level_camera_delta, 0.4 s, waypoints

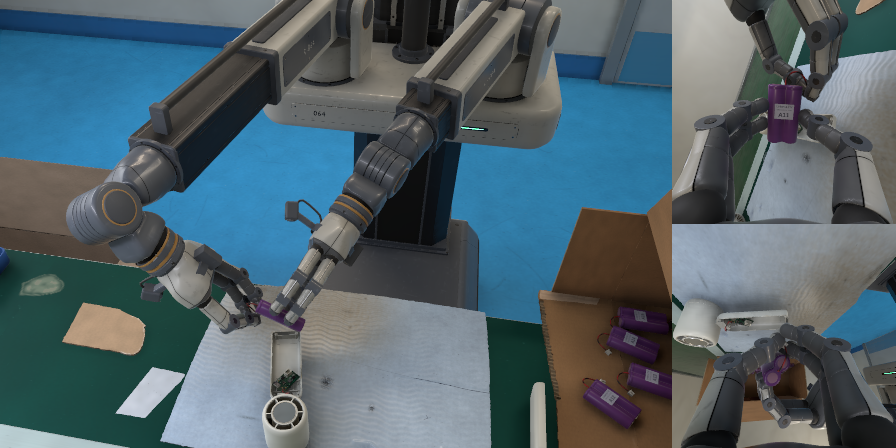R -121 661 523, 61 79 3, -5 0 100, 0, tips 0 -7 145, 12 4 145, -12 7 147. L -74 643 515, -56 41 -72, -18 78 60, 31, tips 0 24 145, 12 -24 146, -12 -25 146. Camera 1503, 0 68 73, 100 1 0

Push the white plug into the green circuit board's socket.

R501497498496493508500t500504499i500499500m500494497 L502499499506497501485t500488497i500510497m500509498
